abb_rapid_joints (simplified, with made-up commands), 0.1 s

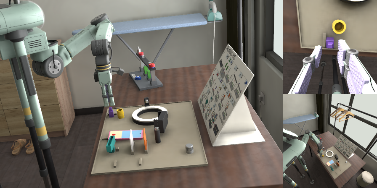R joints -20 107 78 139 70 84 -94, 408 -244 866, 0 0 -100, -44 -90 0, 33. Torso joints 604. Base. Camera -131 -1684 1497, 41 83 -38, 87 -48 -11
MoveAbsJ [-20.0,107.4,78.3,139.4,70.3,84.1,-94.1], v10, fine, tool0;
g_MoveTo 32.8;
Set_torso [603.7];
Set_base [0.0,0.0,0.0];

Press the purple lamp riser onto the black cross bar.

MoveAbsJ [-20.0,107.2,79.0,139.7,71.0,83.7,-94.2], v30, fine, tool0;
Set_base [0.0,-0.2,0.0];
